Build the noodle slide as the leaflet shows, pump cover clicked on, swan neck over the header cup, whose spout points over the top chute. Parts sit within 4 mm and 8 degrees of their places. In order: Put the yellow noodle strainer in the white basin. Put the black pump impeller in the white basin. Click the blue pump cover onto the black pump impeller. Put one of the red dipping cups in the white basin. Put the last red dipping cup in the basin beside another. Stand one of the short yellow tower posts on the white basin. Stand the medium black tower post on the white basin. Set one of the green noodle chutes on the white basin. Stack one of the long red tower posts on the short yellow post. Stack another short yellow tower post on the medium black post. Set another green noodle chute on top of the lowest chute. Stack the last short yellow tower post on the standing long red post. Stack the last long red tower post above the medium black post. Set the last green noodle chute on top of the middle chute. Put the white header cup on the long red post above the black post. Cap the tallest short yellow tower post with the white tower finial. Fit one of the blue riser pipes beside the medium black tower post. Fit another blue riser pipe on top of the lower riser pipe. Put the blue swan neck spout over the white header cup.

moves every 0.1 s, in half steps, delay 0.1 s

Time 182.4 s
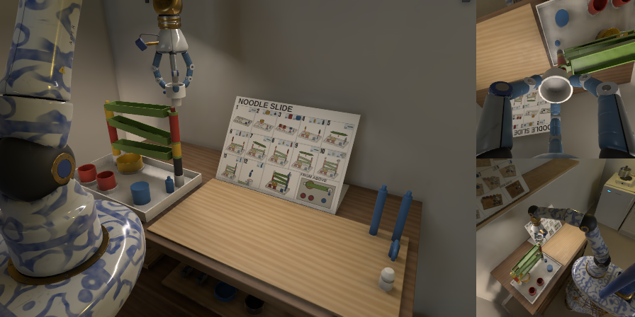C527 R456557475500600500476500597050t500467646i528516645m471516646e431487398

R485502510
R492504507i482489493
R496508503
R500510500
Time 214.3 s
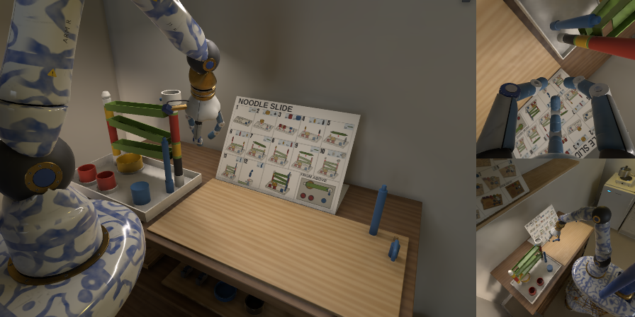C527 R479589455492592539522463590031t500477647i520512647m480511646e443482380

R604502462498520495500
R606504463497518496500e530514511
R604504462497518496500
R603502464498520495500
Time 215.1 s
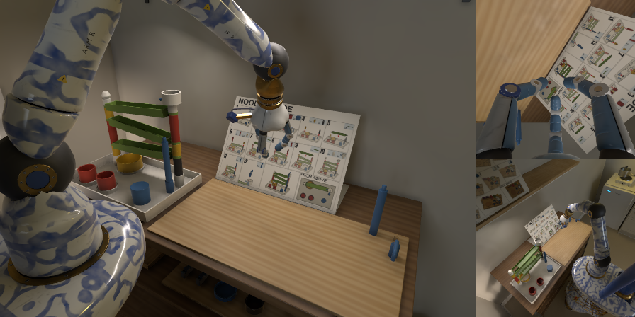C527 R525590438507593536545464582031t500477647i520512647m480511646e459489383

R603502464498520495500
R603502464497520496500
R605502465497520496500
R605504465498520495500
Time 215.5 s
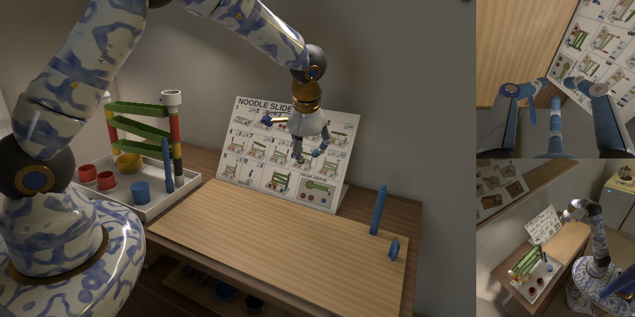C527 R550591429515594532557466575031t500477647i520512647m480511646e472498386

R604504462498518495500
R603504464497518496500
R602506466497520496500
R599510467496520495500
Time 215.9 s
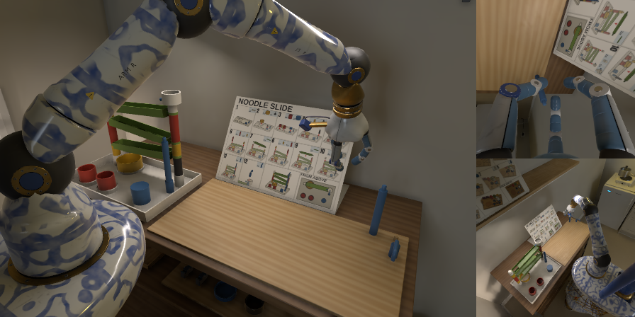C527 R570591422520594528565466568031t500477647i520512647m480511646e482508386

R590514471497516496500
R567522477500512496500
R542526486500508496500
R519516494
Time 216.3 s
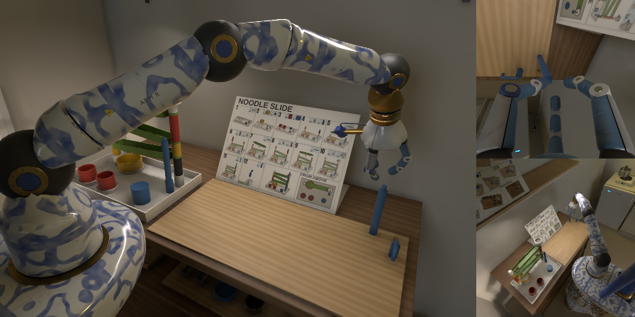C527 R588595415524594523572467561031t500477647i520512647m480511646e494524385

R507506499
hold
hold
R499520502
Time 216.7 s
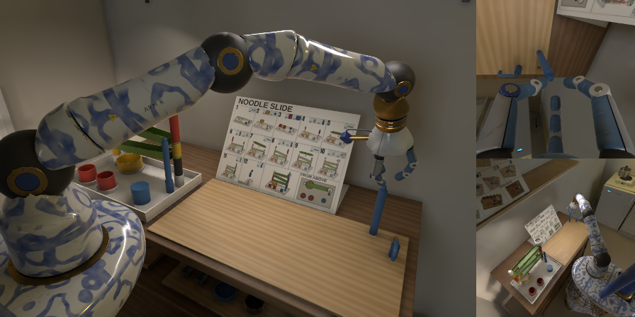C527 R591597415526594522572466560031t500477647i520512647m480511646e495527385

R500542500
R500558500500502500500
R500562500
R500564500
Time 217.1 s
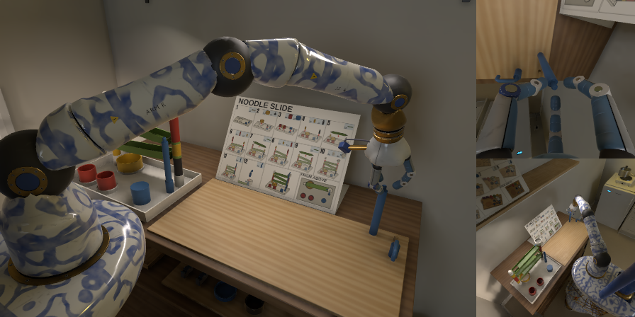C527 R591606415526594522573466559031t500477647i520512647m480511646e497531385

R500560500
R500546500
R500532500
R500516500
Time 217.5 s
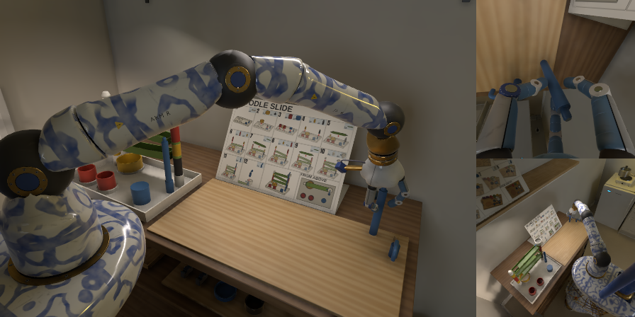C527 R591618415526594522573466559031t500477647i520512647m480511646e498535386

hold
hold
Rt500506500i495497500m504498500
R500500500t500512500i490494500m509495500
Rt500511500i490494500m510495501
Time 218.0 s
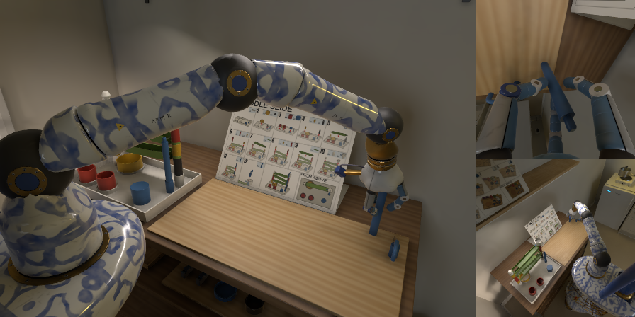C527 R591619415526594522573466559028t500478647i520511647m480511646e498536386

Ri495497499m504498500
Rt500504497i494497496m505497496
Rt500510494i486492491m513492491
Rt500515491i479488487m519489487
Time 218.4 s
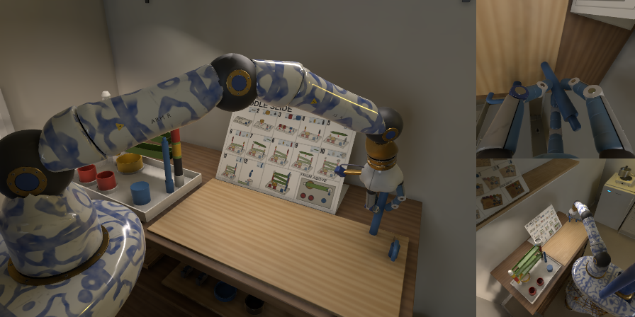C527 R591619415526594522573466559017t500486648i515509648m485509648e498536386

Rt500516491i479488486m520489487
Rm520489488
hold
hold
R500478500i479489487
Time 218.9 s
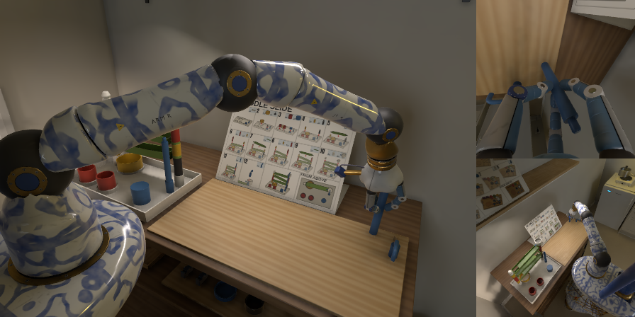C527 R591619415526594522573466559014t500487646i514508646m485508646e498536386

R498456499
R493436501
R484426505500498500500
R458422514499496502500
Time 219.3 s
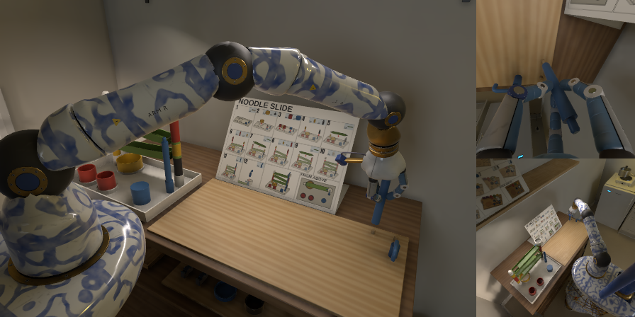C527 R590609415527594522573465559014t500487646i514508646m485508646e497531386

R431426524497494501500e441410521
R410438529497494501500
R402454532499494502500
R397464531498492504500
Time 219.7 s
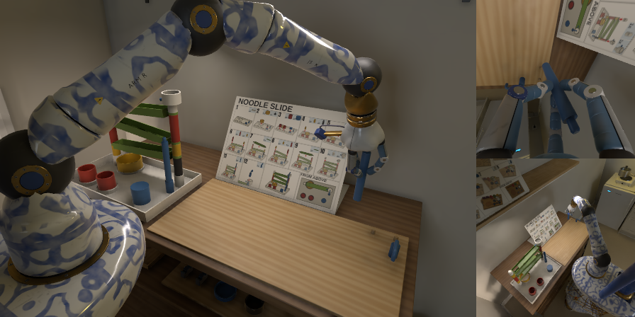C527 R572594421526594523570465563014t500487646i514508646m485508646e481508389

R396468533498492504500
R394468534498492504500
R394468534498492504500
R394470534498492504500
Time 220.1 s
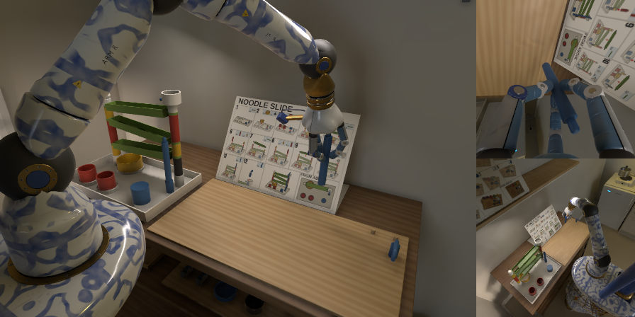C527 R553588427524594524567466566014t500487646i514508646m485508646e469497389

R395470535498492504500
R396470533498492504500
R395468535498494504500
R395468535496494503500
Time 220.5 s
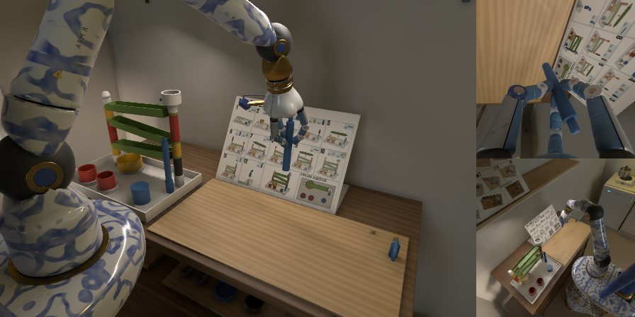C527 R530581435522595524564467570014t500487646i514508646m485508646e453487386

R395470535496492503500t500514493m521490488
R395470532499492502500
R395470532499492502500
R395470535498492504500
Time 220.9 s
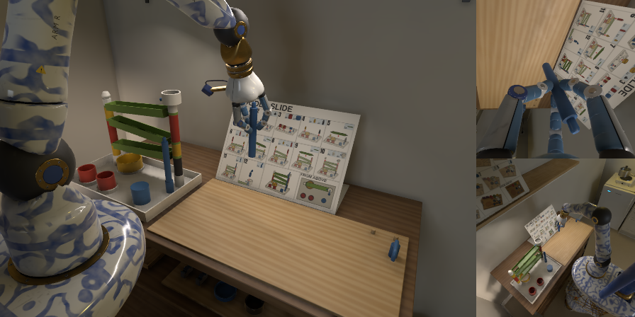C527 R508574442520595525560468573014t500487646i514508646m486508646e440481380

R397470536498492504500
R396468533498492504500
R396468533499492502500
R396470533499494502500
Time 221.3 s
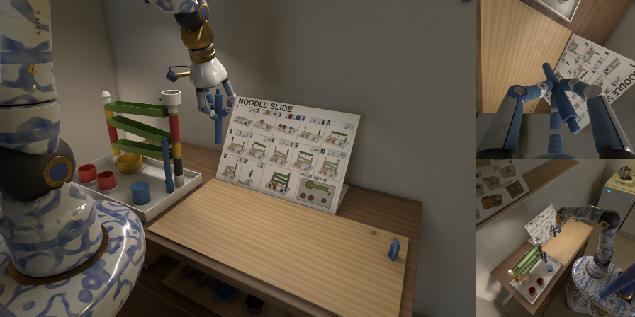C527 R482567451518595525555469577014t500487646i514508646m486508646e429478372

R396472533496494503500
R398474534497492501500
R401480533499492502500
R407498530501494503500
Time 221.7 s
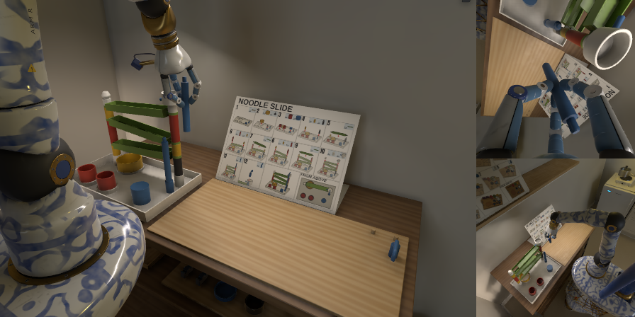C527 R460562458516596524552471581014t500487646i514508646m486508646e426477369

R418520527499494502500
R447536519
R475542509
R493528501501498503500
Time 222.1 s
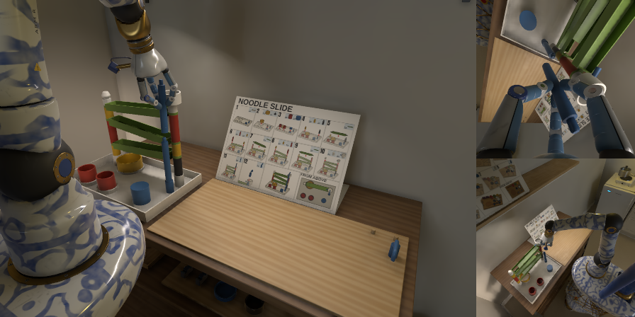C527 R448568462515596524550472582014t500487646i514508646m486508646e425478373

Ri478490487
hold
hold
R497500510503500499500
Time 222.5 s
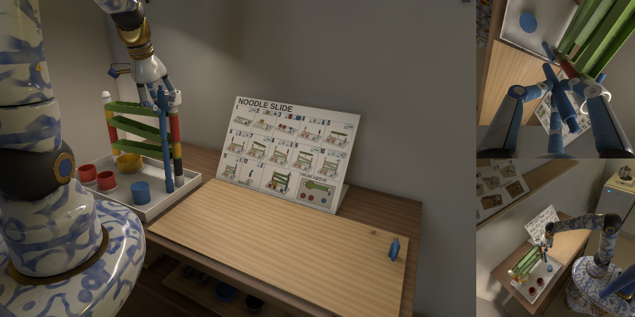C527 R448569462514596525549472582014t500487646i514508646m486508646e425478373

R491500520508500498500
R491502520508500498500
R494504515506500497500
R497508510
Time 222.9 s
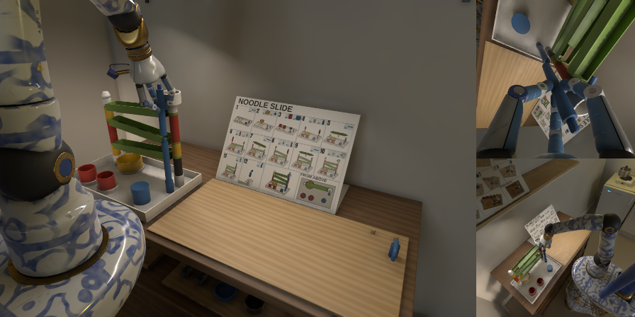C527 R446569466516594529549467581014t500487646i514508646m486508646e425478374

R497510505
R499510502
R501512498
R501516498
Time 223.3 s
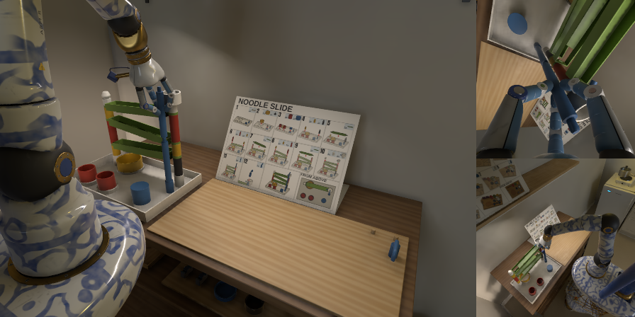C527 R446572467516594530548466581014t500487646i514508646m486508646e425478375

R500516500
R500512500
hold
hold
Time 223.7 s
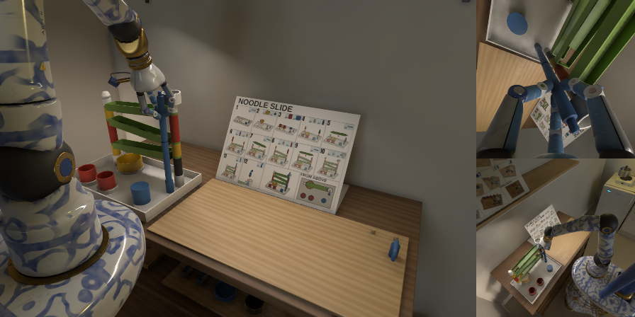C527 R446575467516594530548466581014t500487646i514508646m486508646e425478377

hold
R500504500
R500510500t500511495i483493491m516492491
Rt500504498i494498497m506497497
Rt500499500i501500500m499500500
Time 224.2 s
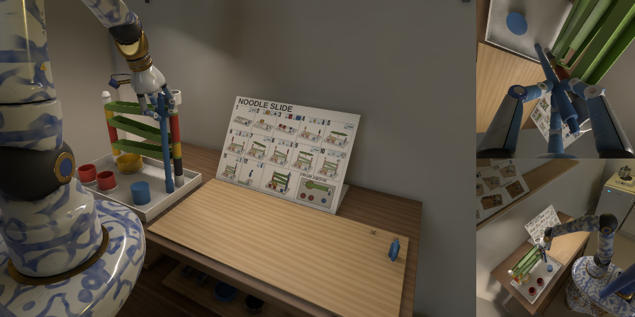C527 R446576467516594530548466581015t500487646i514508647m486509646e425479377

R500502500t500498500i501500500m499500500
Rt500498500i501500500m499500500
Rt500497500i501501500m499501500
Rt500493500i504502500m495503500
Rt500493500i505503500m494503500
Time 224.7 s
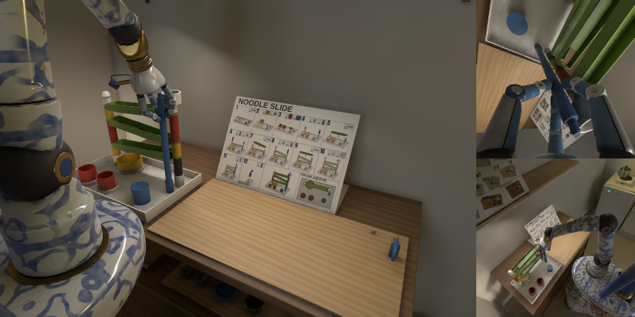C527 R446576467516594530548466581021t500483646i517510647m483510646e425479377

Ri504502500m496502500
Ri502501500m499500500
R500496500t500499500m501500500
R500476500
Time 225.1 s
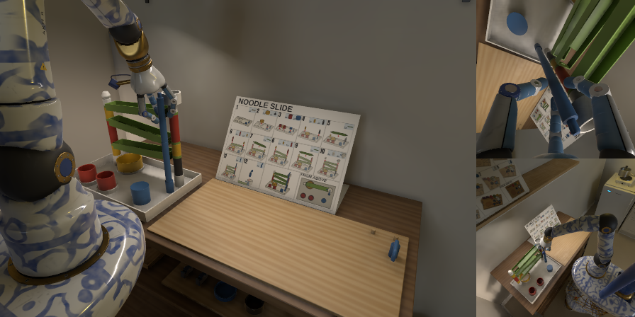C527 R446576467516594530548466581031t500477646i521512647m479512646e425479377

R500452500
R500430500
R505418498
R528430485500506500500
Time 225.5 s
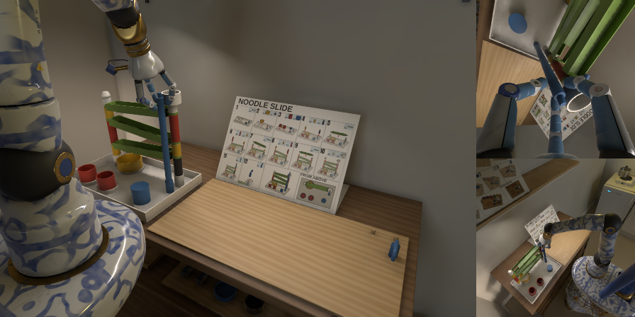C527 R446564467516594530548466581031t500477646i521512647m480512646e424478373

R555452473500512500500
R581484463499518502500
R596508456497520501500
R600522453498520499500
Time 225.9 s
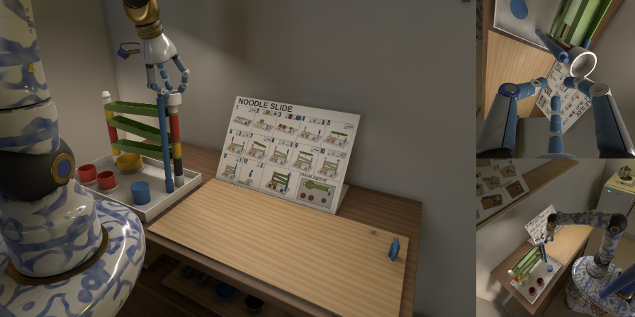C527 R459557460518594528556467575031t500477646i521512647m480512646e425477367

R599524451498520499500
R598526452498520499500
R598526452498522499500
R598526452498522499500
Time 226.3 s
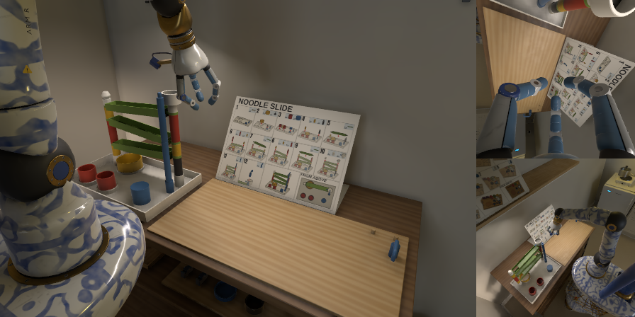C527 R481562450522595524567467567031t500477646i521512647m480512646e427477368

R598526452497520501500
R600526453500520500500
R600526453500520500500
R599526451498520499500
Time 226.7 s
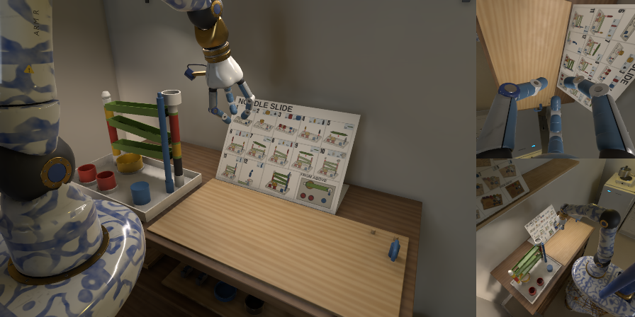C527 R505569438524595519578469554031t500477646i521512647m480512646e434479374

R598526452498520499500
R600526453498522499500e542518540
R600526453498522499500e546522540
R600526453500520500500e554526535
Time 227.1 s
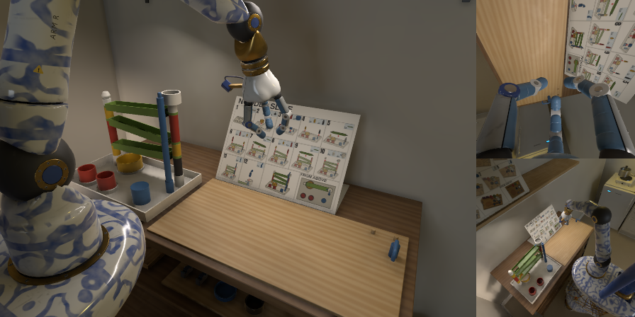C527 R524574428526595514585470544031t500477646i521512647m480512646e441481380

R598526452500520500500
R598526452500520500500
R600526453498520499500
R600526451499520497500
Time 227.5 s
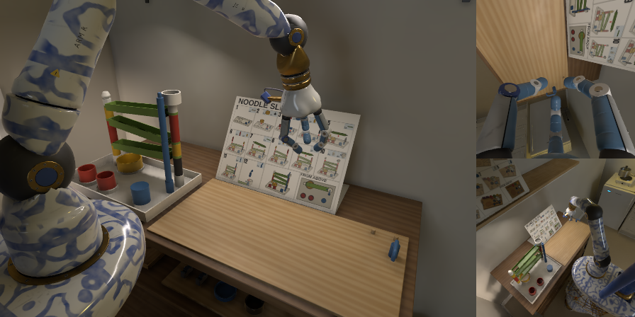C527 R545579418527596510591471531031t500477646i521512647m480512646e454488387

R598526452501520498500
R598524452500522500500
R600526453500522500500
R599528455501520498500
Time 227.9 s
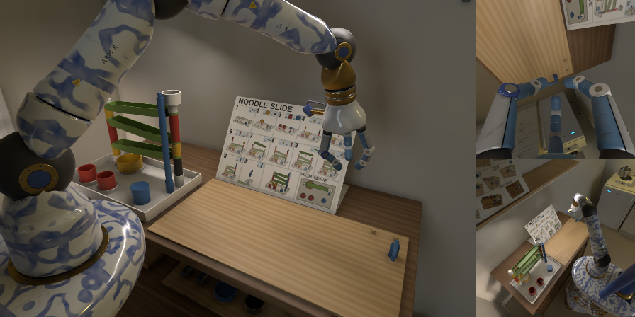C527 R566585407527596505595472516031t500477646i521512647m480512646e470499390

R594532455501518498500
R587544460501518498500
R577558466500516500500
R560570473499512497500
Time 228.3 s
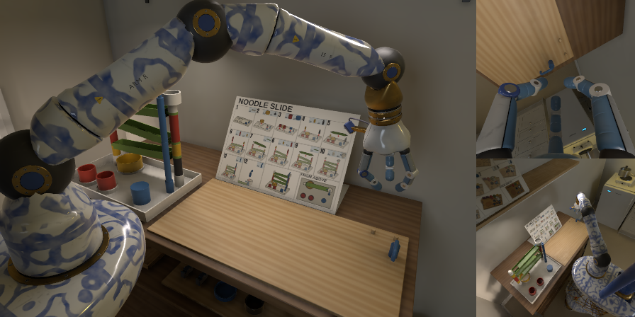C527 R587595396526596501596474502031t500477646i521512647m480512646e491521387

R544578481499508497500
R528582490501506498500
R515582497
R505570498
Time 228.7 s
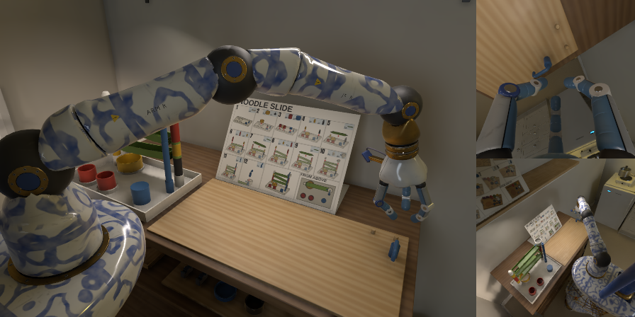C527 R594613393527596499596473498031t500477646i521512647m480512646e498535385

R502552501
R499528502
R499510502
hold
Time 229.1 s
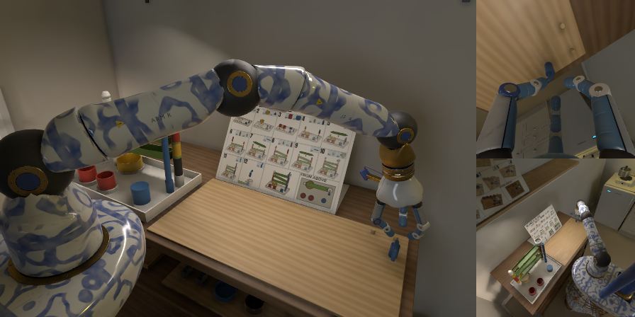C527 R594620393527596499596473498031t500477646i521512647m480512646e499538386

hold
R499518502500502500500
R498536504
R498548504
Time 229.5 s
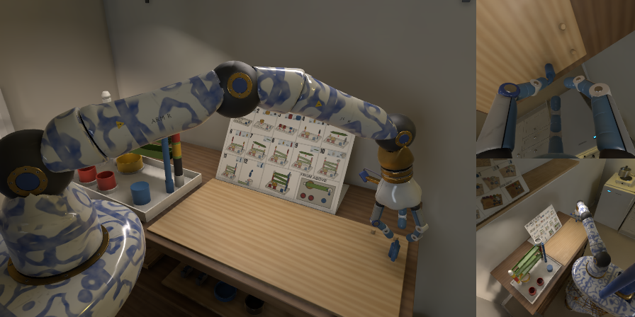C527 R594623393527596499596473497031t500477646i521512647m480512646e499539386

R499548502
R500540500
R500530500
R500514500
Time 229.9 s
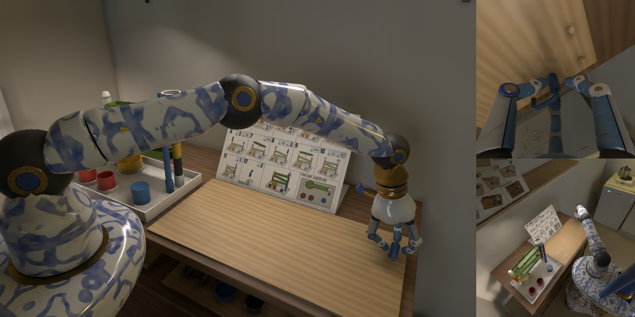C527 R594632394527596499596473497031t500477646i521512647m480512646e501544386

hold
hold
Rt500502500i497498499m502499500
Rt500508500i492496499m507496500
Rt500511500i489494500m510494500
